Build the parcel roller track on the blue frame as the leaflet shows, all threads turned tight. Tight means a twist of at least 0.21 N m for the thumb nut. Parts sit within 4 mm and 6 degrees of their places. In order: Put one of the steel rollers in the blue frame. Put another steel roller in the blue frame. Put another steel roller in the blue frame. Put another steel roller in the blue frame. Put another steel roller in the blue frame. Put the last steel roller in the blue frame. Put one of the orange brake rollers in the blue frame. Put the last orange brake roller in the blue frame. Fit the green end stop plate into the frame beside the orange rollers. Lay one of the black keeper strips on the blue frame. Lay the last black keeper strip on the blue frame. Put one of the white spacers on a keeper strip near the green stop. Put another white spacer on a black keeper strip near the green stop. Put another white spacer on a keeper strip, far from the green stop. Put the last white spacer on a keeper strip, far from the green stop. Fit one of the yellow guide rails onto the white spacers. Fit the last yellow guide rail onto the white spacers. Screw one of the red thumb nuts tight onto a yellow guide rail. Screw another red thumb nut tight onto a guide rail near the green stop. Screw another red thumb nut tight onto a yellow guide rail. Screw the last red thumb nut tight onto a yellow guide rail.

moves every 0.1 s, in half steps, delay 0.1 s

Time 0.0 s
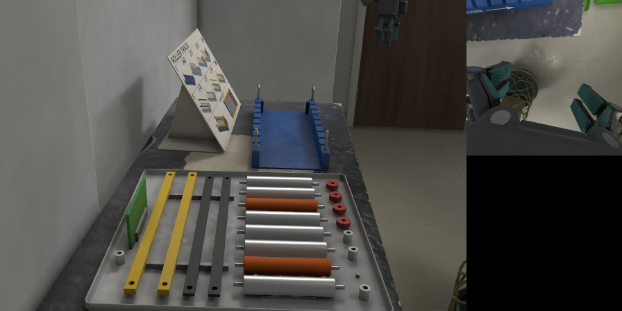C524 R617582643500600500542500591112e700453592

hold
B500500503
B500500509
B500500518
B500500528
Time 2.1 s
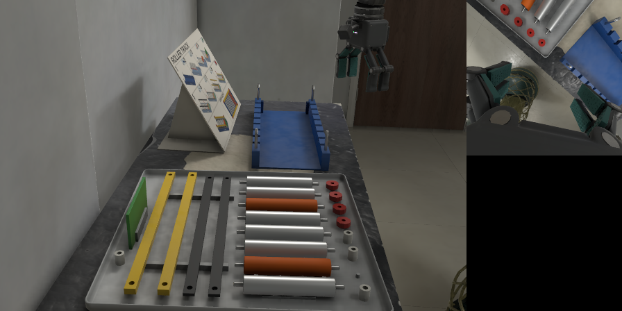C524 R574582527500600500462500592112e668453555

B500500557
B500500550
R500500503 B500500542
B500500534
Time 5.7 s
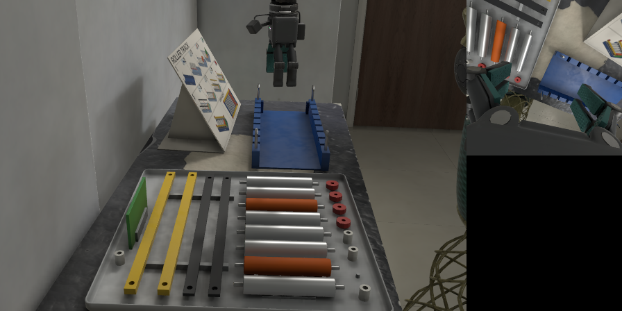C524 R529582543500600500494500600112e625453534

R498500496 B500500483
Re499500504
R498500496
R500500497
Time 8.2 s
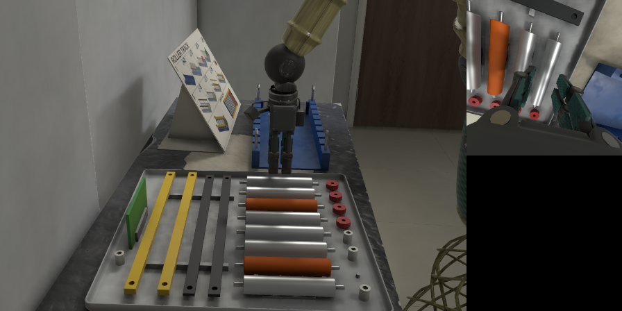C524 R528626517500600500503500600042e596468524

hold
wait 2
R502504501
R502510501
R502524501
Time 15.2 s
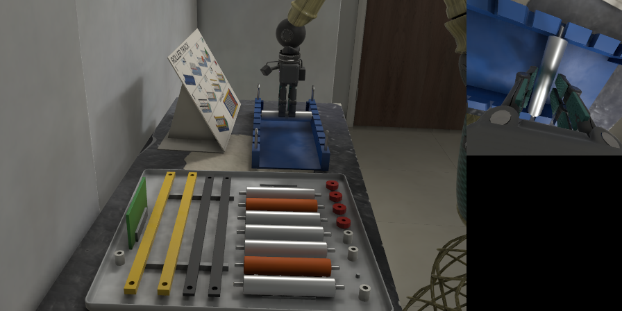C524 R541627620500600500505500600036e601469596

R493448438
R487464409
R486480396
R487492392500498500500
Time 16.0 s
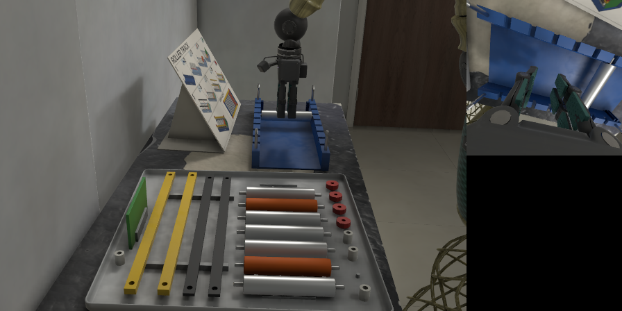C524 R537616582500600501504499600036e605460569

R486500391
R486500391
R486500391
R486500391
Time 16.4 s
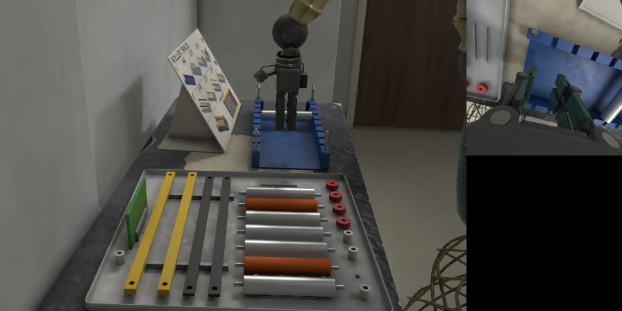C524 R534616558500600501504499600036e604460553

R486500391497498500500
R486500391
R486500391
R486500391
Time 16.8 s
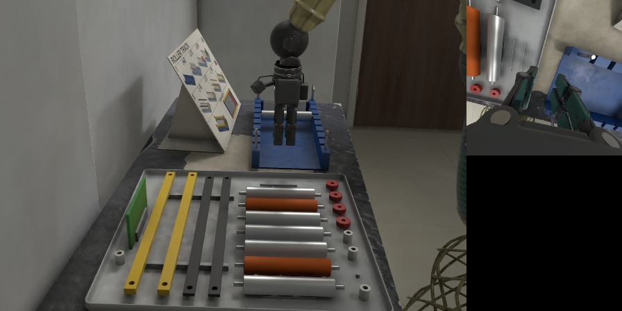C524 R532616534500600501503499600036e603461538

R484500392
R487508399
R487518409e476518475
R489528433e463518507
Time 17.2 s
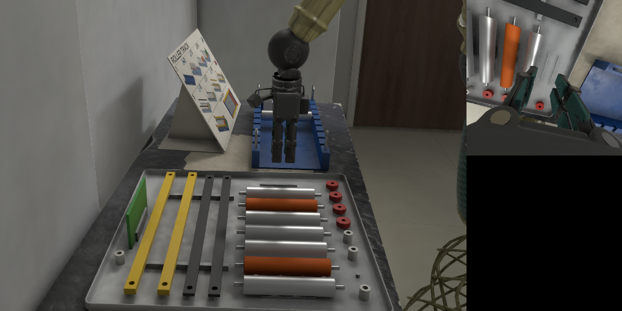C524 R529618511500600501503499600036e603464524

R491538464e458520514
R496536485e466518505
R499522494e480510503
R501510498
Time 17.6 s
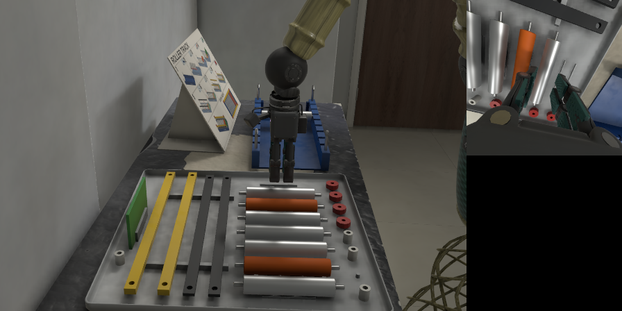C524 R528625503500600500503500600036e596469523

hold
hold
hold
hold
hold
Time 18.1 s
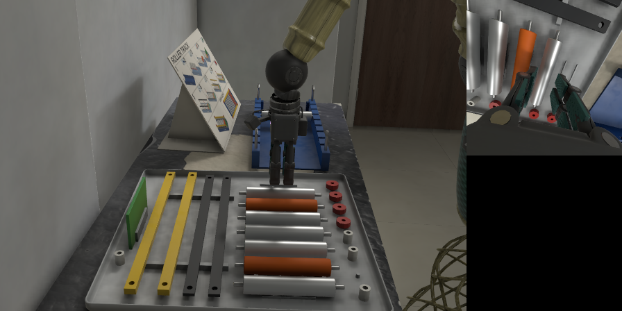C524 R528626503500600500503500600036e595469523

R500504500500500500506
R500510500
R500524500
R500536500
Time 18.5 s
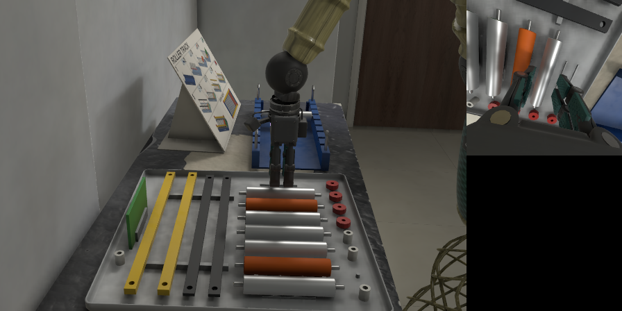C524 R528627503500600500503500600042e594470523

R500540500
R500538500
R500526500
R500514500
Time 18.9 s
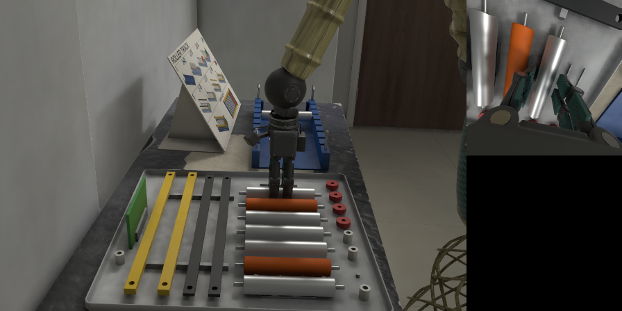C524 R528636503500600500503500600042e588474522

R500504500
hold
hold
R500500500500500500460
R500500500500500500460
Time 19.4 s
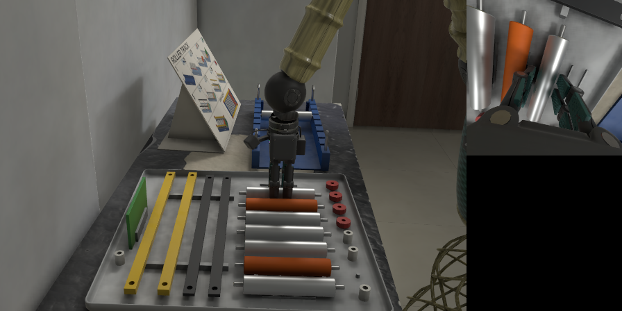C524 R528637504500600500503500600042e587475521

R500500500500500500460
hold
R500494500
R500486500
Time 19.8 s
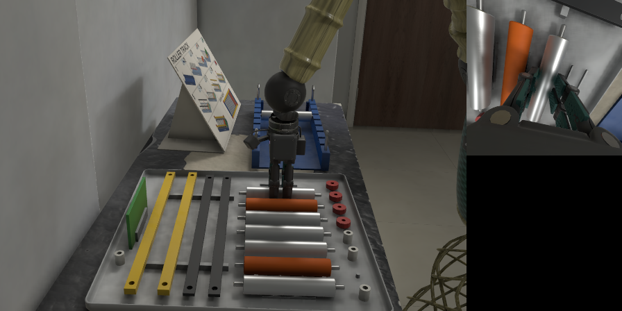C524 R528637504500600500503500600031e586475521

R500470500
R500450500
R503430510
R506416526
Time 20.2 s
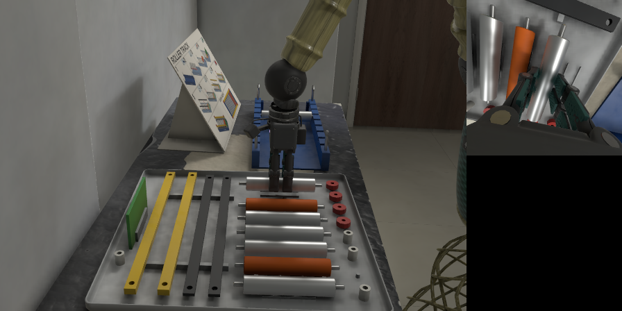C524 R528629504500600500503500600031e591472523

R508418550
R510430574
R513450591
R513464601
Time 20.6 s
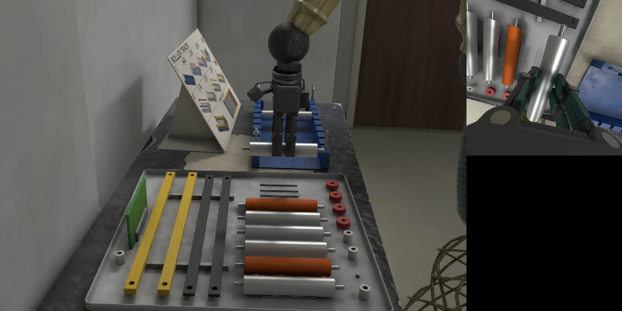C524 R530613517500600499503501600031e603462533

R515476605
R515484605
R516492608
R513494608
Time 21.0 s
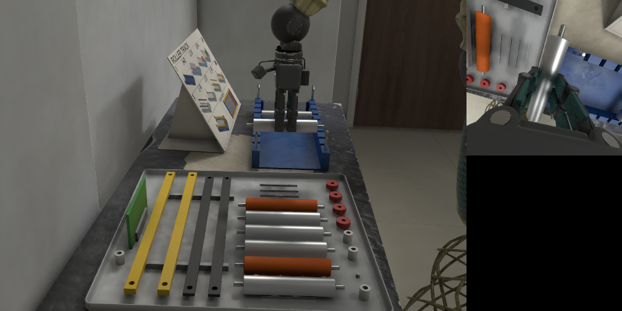C524 R532608540500600499503501600031e609458549

R514498609
R516500608503502500500
R514500607
R514500609
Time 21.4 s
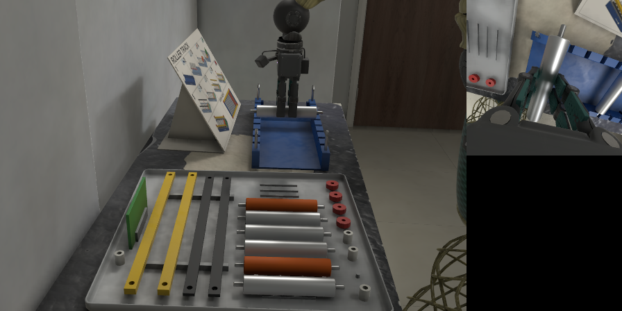C524 R535607564500600499504501600031e612457564

R514502609
R516504608
R514510607
R514520604
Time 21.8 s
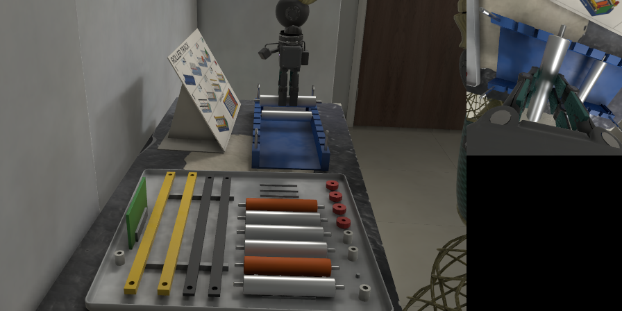C524 R538608587500600499504501600031e615457578

R512532595501502498500
R510546579
R506552554
R503550527
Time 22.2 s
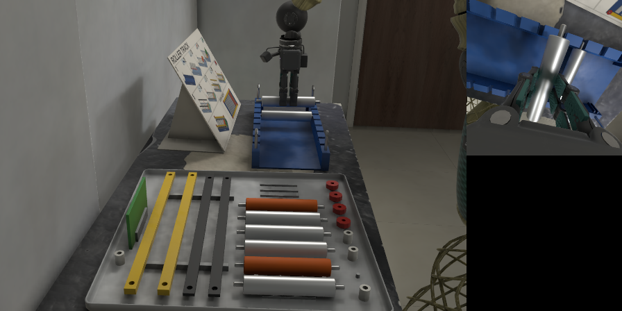C524 R540616607500600499505501600031e613462592

R501538508
R500522500
R500508500
hold
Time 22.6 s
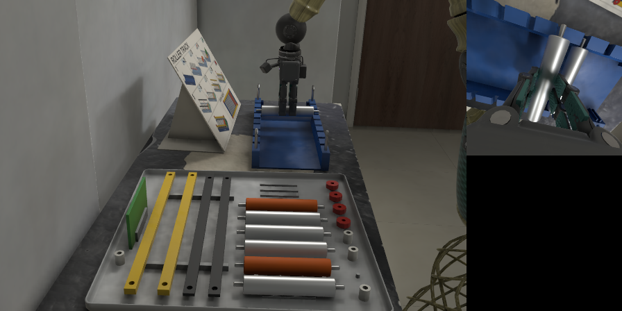C524 R540623609500600500505500600031e606465594

hold
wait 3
R500506497
R500516497
R501526498
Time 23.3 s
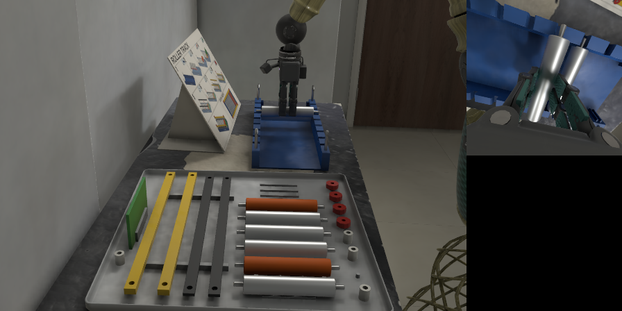C524 R540624609500600500505500600031e605466594

R501532498
R501526498
R501516498
hold
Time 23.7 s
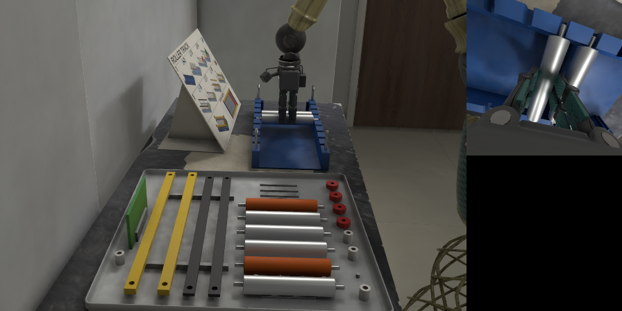C524 R541630608500600500505500600031e600469595

R500500500
hold
hold
R501500498500500500510
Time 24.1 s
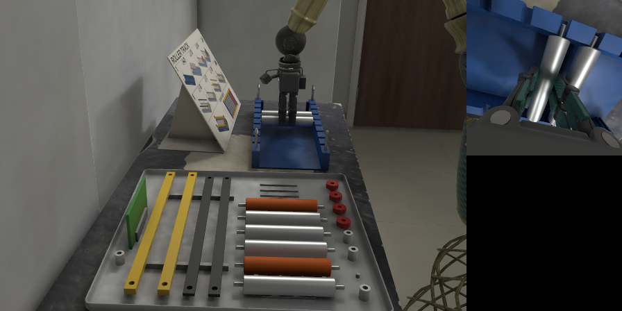C524 R541631609500600500505500600031e600469596

R501500498500500500505
R501498498
R500490500
R500480500
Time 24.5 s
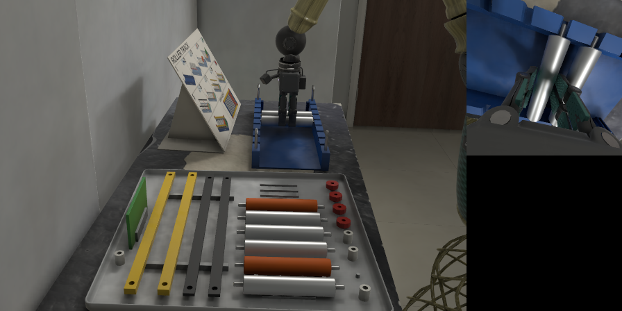C524 R541631608500600500505500600036e600469596

R499458494
R499440484
R495442452
R490456419
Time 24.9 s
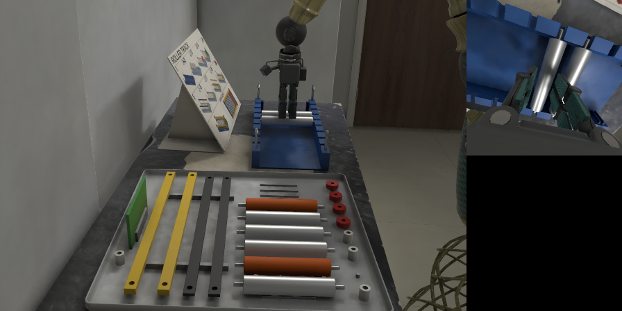C524 R540623607500600500505500600036e606465593

R487476399
R488488390e496488438
R488496390
R487500389499498502500
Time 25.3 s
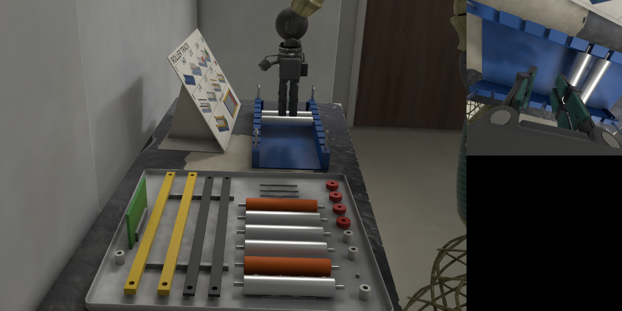C524 R538616587500600501505499600036e608461579

R485500388
R487500389
R487500389
R487500389
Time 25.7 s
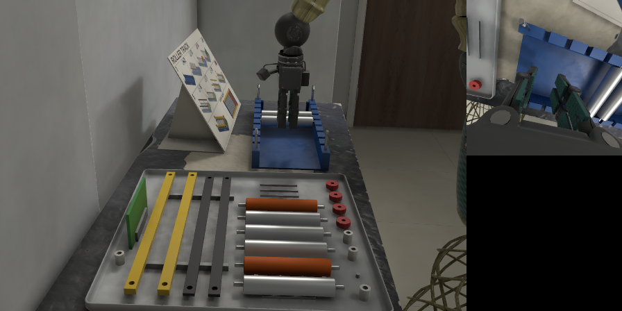C524 R536616562500600501504499600036e605460563

R486500386
R485500388
R485500388
R487500389
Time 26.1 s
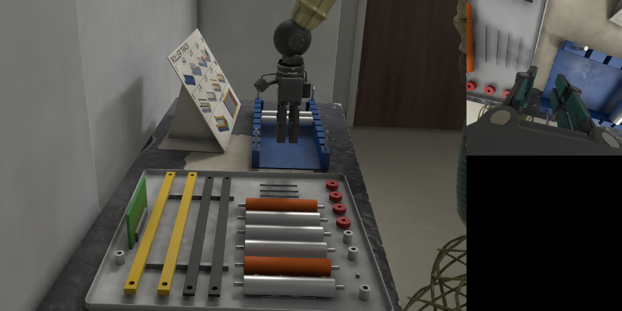C524 R534616538500600501504499600036e603461547

R487500389
R485500388
R485500388498498499500
R485500388e489516455
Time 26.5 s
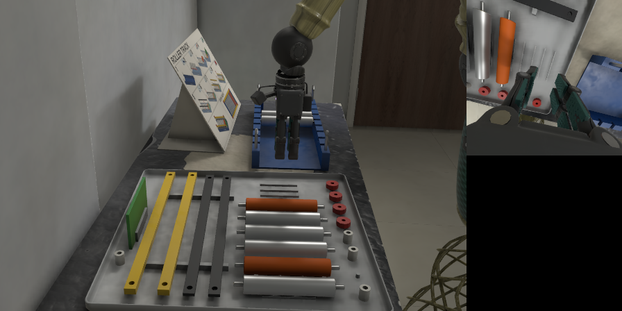C524 R531617514500600501504499600036e603463531

R485500388e476516482
R486502393e469518492
R486512403e461522492
R489522413499500502500e456528493
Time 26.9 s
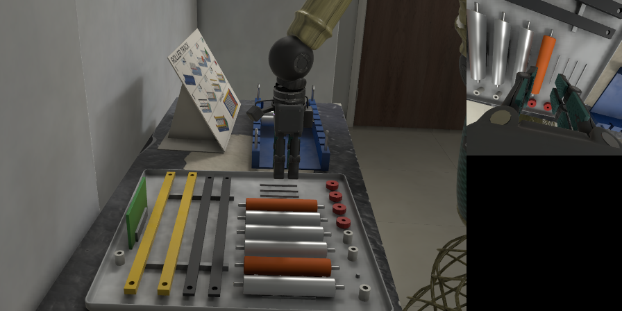C524 R529617490501600501503499600036e599467523

R491534444e457528498
R496540475e462524497
R499530492e475516497
R500516497e490508497
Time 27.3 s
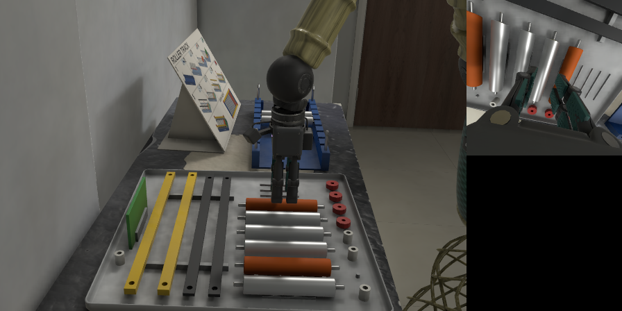C524 R527624477500600501503499600036e590473521

hold
R500502500
hold
R500500500
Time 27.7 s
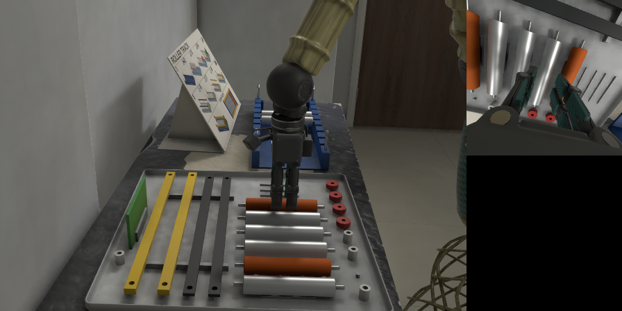C524 R527626476500600500503500600036e589474520

hold
hold
R500504500500500500506
R500510500
R501524498
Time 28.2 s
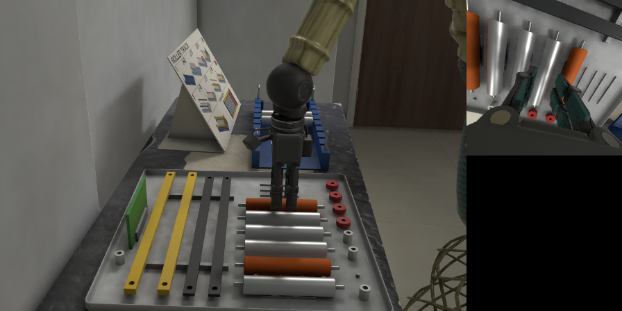C524 R527626476500600500503500600038e589474520

R501536498e474520498
R500542500e464522509
R499540502e468522504
R500526500
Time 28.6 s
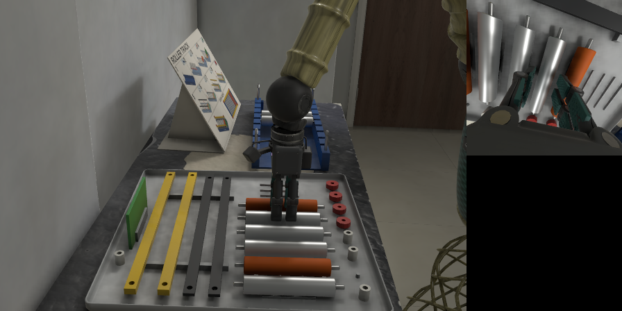C524 R527633476500600500503500600042e583478520

R503512500
hold
R500500500
hold
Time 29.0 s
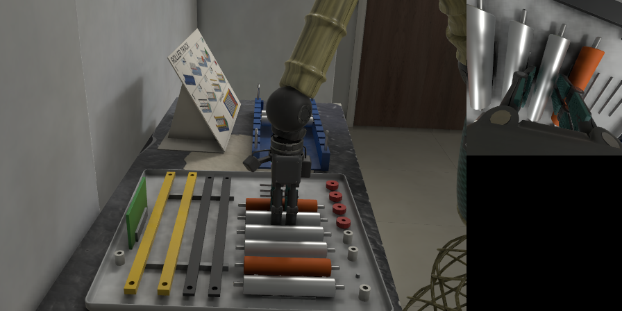C524 R527637476500600500503500600042e581480519

hold
R500500500500500500460
R500500500500500500460
R500500500500500500461
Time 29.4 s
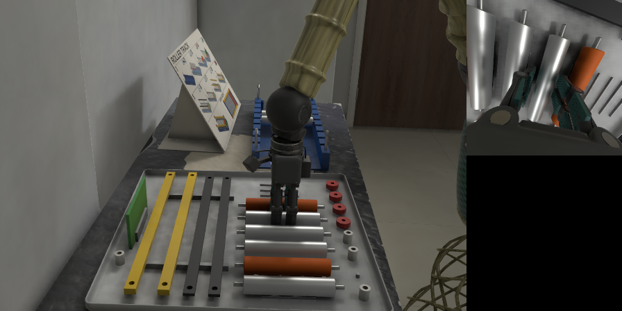C524 R527637476500600500503500600039e581480519

hold
R500498500
R500492500
R500480500
R500458500
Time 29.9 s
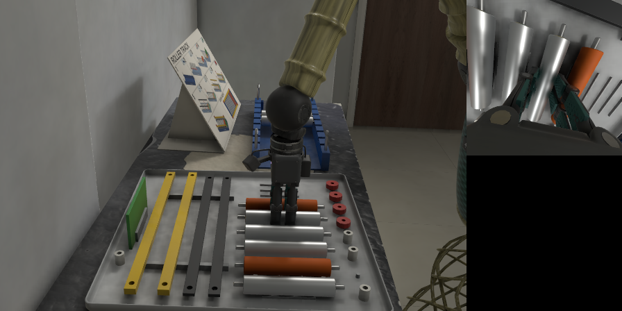C524 R527636476500600500503500600031e581480520

R502436504
R505422521
R505416544
R508426570
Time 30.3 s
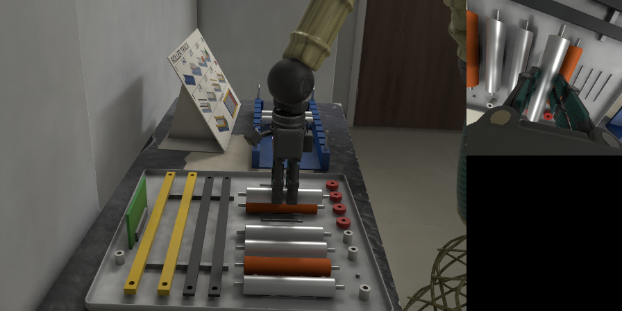C524 R528622479500600500503500600031e588473525

R513442588
R514460599
R512472605e529476583
R511480607
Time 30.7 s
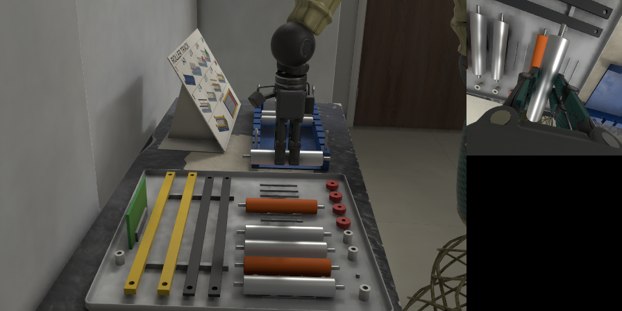C524 R530610499500600500503500600031e597464542

R513486608
R514492609
R514494609
R513498611
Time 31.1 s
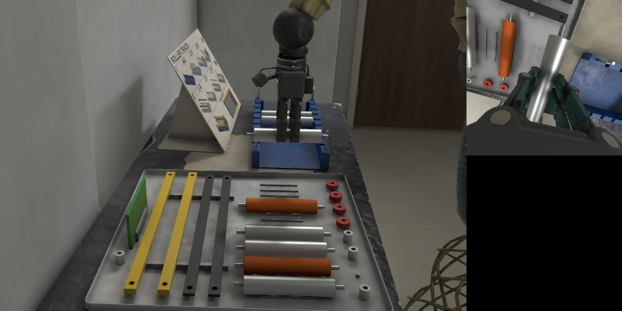C524 R532607523500600500503500600031e603460560

R513500611501502498500e524498572
R512500610e526500573
R513500611e528500570
R513500611e531502567
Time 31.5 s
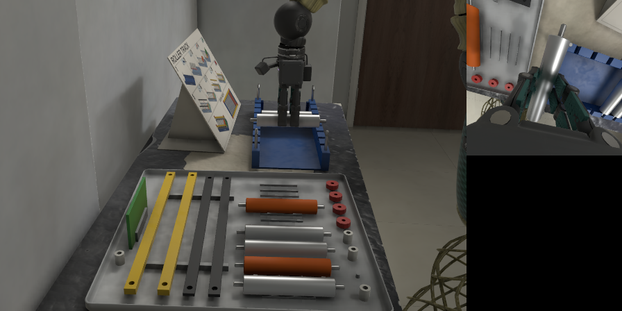C524 R535607547500600499504501600031e609460576

R513500611e533504564
R514504609e530506561
R514506609e528508560
R513514608e520512557
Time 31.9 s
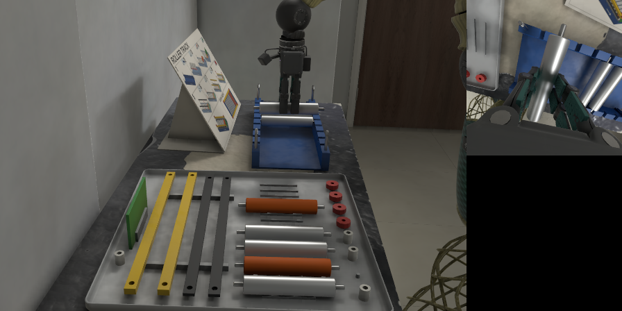C524 R537608571500600499504501600031e615461592

R512524605502502501500e513516554
R511538590e498518543
R509548569e480522530
R504552542e468520514
